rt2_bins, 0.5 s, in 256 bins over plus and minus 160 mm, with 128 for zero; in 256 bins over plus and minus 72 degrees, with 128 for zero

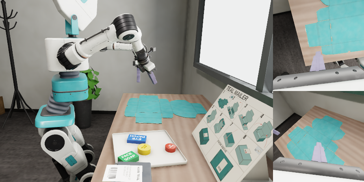R 544 -94 989, 52 30 -80, 19 -95 -23, 0. L 559 263 923, 0 0 -100, -37 -93 0, 0. Base. Camera 57 -1207 1249, 30 92 -26, 95 -31 1

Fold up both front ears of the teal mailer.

0 44 96 84 108 172 87 255 128 128 128 128 128 128 254 128 128 128
